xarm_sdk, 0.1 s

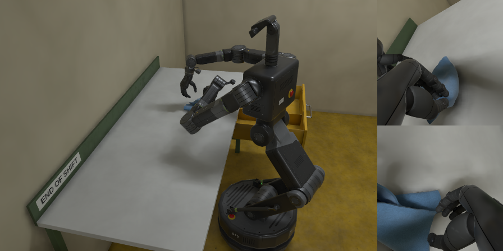R 566 -34 906, -14 -41 -90, 31 85 -43, 40, tips 15 20 125, 21 75 126, 4 74 125, -13 75 122, -28 77 109. L 397 -33 915, 12 -7 -99, -85 51 -14, 0, tips 14 -38 124, 22 -52 126, 3 -51 125, -13 -47 122, -28 -49 109. Base. Camera -687 1401 1932, 56 -62 -56, -76 -65 -5
right.set_servo_cartesian([565.6, -34.3, 905.9, -154.3, 0.2, 160.3])
right.set_gripper_position(351)
right.move_thumb(14.6, 19.8, 124.8)
right.move_index(20.9, 74.6, 125.7)
right.move_middle(4.1, 74.3, 125.4)
right.move_ring(-12.8, 74.8, 121.6)
right.move_little(-27.7, 76.8, 109.0)
left.set_servo_cartesian([396.7, -33.3, 914.9, -172.2, -0.1, -120.7])
left.set_gripper_position(0)
left.move_thumb(14.4, -37.6, 124.1)
left.move_index(21.6, -51.7, 126.0)
left.move_middle(3.1, -51.4, 124.9)
left.move_ring(-12.6, -47.4, 121.9)
left.move_little(-28.0, -48.5, 108.9)
base.move(0.0, 0.0, 0.0)

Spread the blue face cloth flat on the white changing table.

right.set_servo_cartesian([564.6, -14.3, 875.7, -147.1, -0.2, 161.0])
right.move_thumb(14.7, 19.6, 124.8)
right.move_index(20.8, 74.1, 125.7)
right.move_middle(4.1, 74.3, 125.3)
right.move_ring(-12.8, 75.4, 121.6)
right.move_little(-27.6, 77.0, 109.0)
left.set_servo_cartesian([396.6, -32.9, 914.7, -172.2, 0.0, -120.7])
left.move_thumb(17.8, -58.8, 115.6)
left.move_index(20.0, -38.2, 120.3)
left.move_middle(4.1, -45.4, 121.8)
left.move_ring(-12.6, -47.8, 121.8)
